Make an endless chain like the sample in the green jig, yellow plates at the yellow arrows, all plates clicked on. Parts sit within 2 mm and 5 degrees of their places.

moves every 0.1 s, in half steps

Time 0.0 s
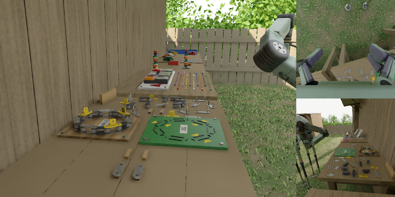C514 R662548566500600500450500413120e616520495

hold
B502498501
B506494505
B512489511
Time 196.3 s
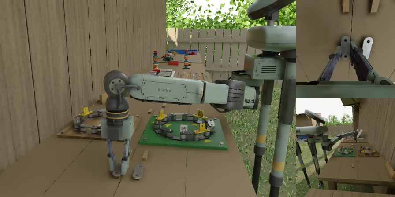C514 R481594424500600500599500485023e566546451

hold
R500500500500500500490
hold
hold
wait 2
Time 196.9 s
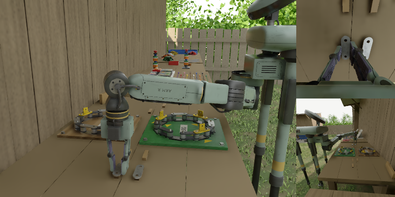C514 R481594424500600500599500485023e566546451

R502476504500498500500
R503452510500494500500
R512430531500490500500
R523426553500486500500
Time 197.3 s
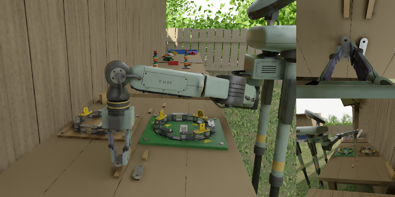C514 R482585427500600500599500489023e567542451

R535438580500484500500
R544460601502482500500
R548482611502482498500
R549494615502482498500
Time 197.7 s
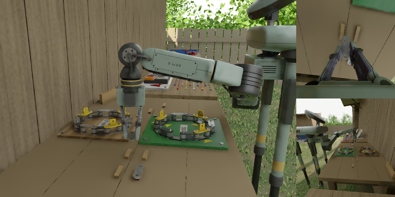C514 R491575447499600499600501502023e579534449

R549500615502484498500
R550502613502484498500
R549502615504482498500e520502493
R549500615504482500500e512506495
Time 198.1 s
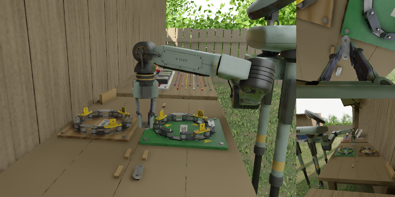C514 R501575472500600499599500514023e587532448

R550500613502482500500e506496500
R550502611502484498500e490508499
R541510595502486498500e482516497
R530520572502488498500
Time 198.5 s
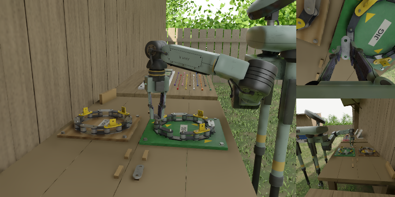C514 R511576495500600499597501526023e586533447

R516522539
R505522514
R500518502
R500512500
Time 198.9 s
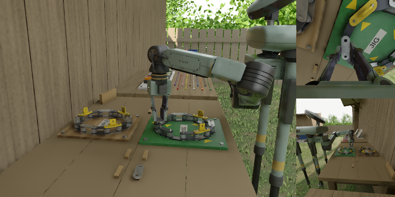C514 R513581500500600500596500529023e585534447

hold
hold
hold
R498506500
R498512500
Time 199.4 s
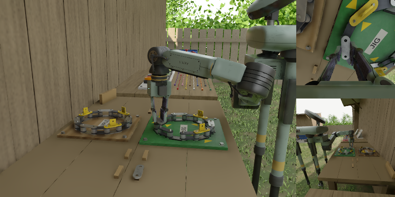C514 R513582500500600500596500529023e585534447

R500514498
R500512498
R500512500
R500510502
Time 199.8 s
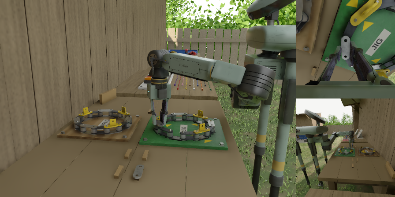C514 R513585500500600500596500529023e585536446

R500508500
R500508500
R500512500
R500516500
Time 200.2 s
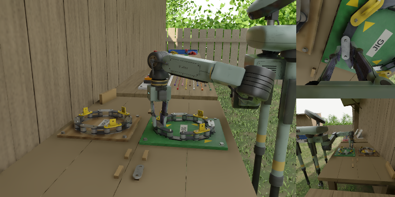C514 R513586500500600500596500529023e585536446

R500522500
R500526500
R500526500
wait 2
R500514500
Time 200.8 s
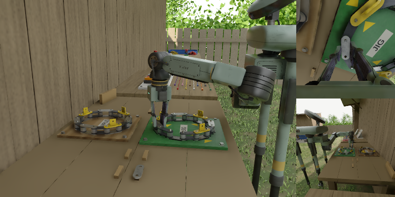C514 R513586500499600500596501529023e585537446

R500504500500500498511
R500502500
hold
hold
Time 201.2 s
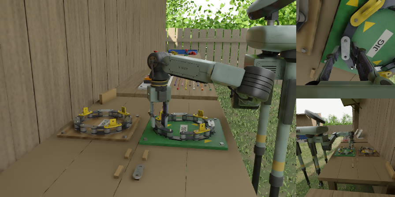C514 R513587500500600500596500529034e585537446

hold
hold
R498482494500502500500
R495466482500504500500
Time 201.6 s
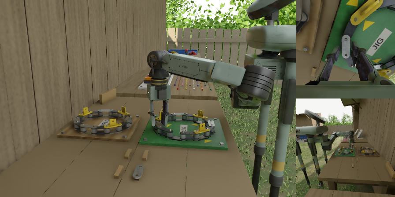C514 R513584499500600500596500528034e585536446

R489466451500508500500
R481476419500514500500
R478490401500516500500
R476498390500516500500
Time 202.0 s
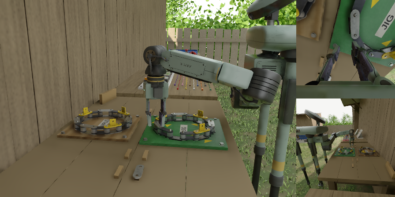C514 R509580481500600501598500518034e588538445

R474500388500518500500
R475502386498518502500
R474502388498516502500e508490502
R475502386498516500500e502480506
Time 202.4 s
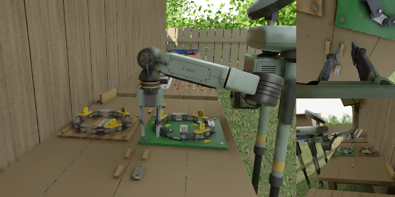C514 R504580457500600501600500505034e590541443

R475500386498518500500e488492505
R473500386498518502500
R474502388498518502500
R474504392498518502500
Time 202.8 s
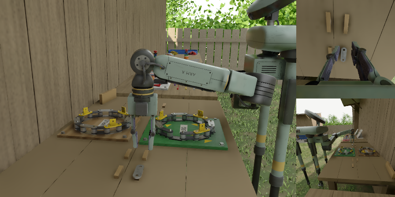C514 R498580432500600501600500492034e586541444

R479518415498514500500
R484528439496510500500
R492530469496506502500
R496524492
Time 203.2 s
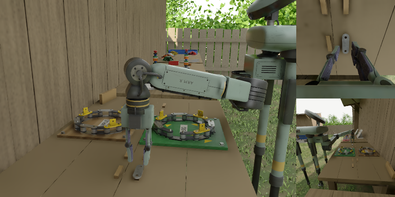C514 R496585421500600500599500485034e580544445

R498518500
R500510500
R500506500
hold
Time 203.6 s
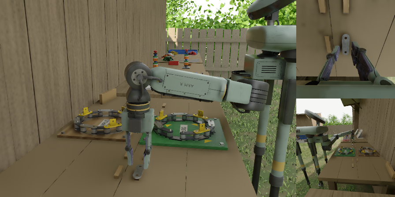C514 R496587421500600500599500485034e581545445

hold
hold
R500516500
R500530500
R502532500
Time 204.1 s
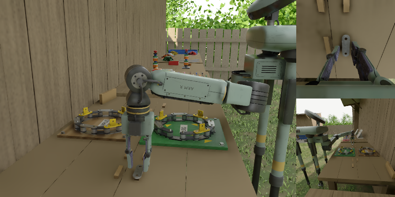C514 R496590421500600500599500485034e582547444

R502524502
R500512500
hold
hold
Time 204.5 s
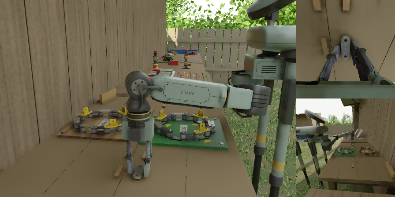C514 R496594421500600500599500485034e582548444

R500500502500502500481
hold
hold
hold
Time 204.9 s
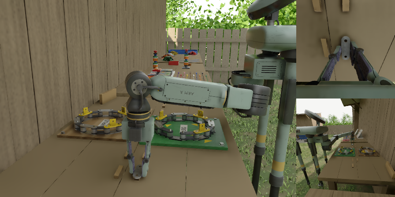C514 R496594422500600500599500484024e582548444

hold
hold
hold
hold
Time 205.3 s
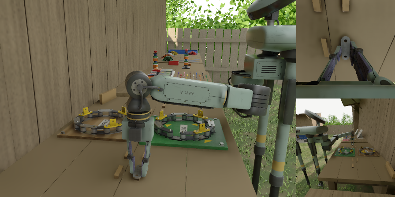C514 R496594422500600500599500484023e582548443

hold
hold
R500480502500490500500
R502460504500480500500
R511440519500470500500
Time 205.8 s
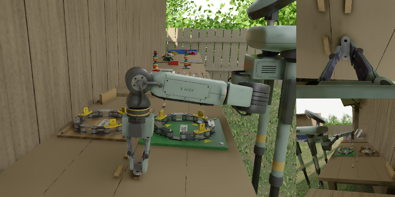C514 R496590422500600500600500491023e582546444

R522430537500460500500
R533438560500452500500
R544456577502450498500
R551476587502450498500
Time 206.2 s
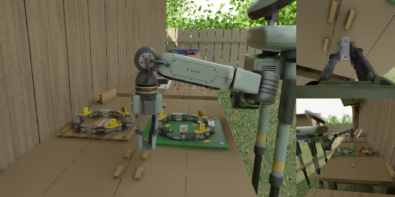C514 R502577434500600499597501525023e590538444

R553488593502448500500
R553496595502448500500
R554500597502446498500
R552502597504448498500e542490500
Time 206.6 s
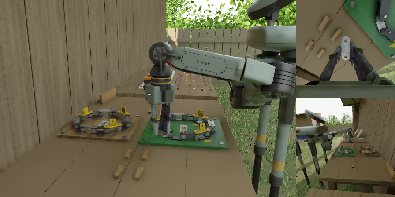C514 R514575454500600499580501560023e602533444

R554500597502446500500e534500498
R553500593502448500500e530498500
R551504591502450498500e518504497
R540510574502458498500e510506497
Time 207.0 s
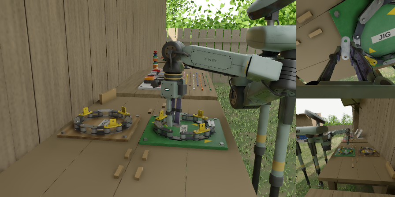C514 R525576475500600499551501586023e608533444

R529518554502468498500
R516522531502482500500
R505522510502494500500
R500518500
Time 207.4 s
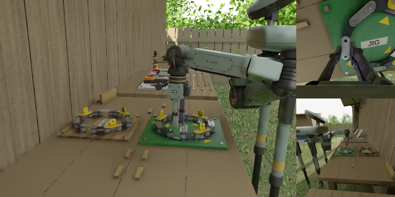C514 R529580483500600499537500593023e610533444

R498512498
hold
hold
hold
R502506502
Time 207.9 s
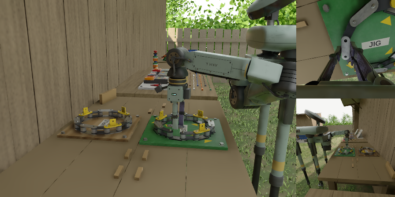C514 R529581482500600500537500593023e610534444

R502512502
R500512500
R500510498
R500512500
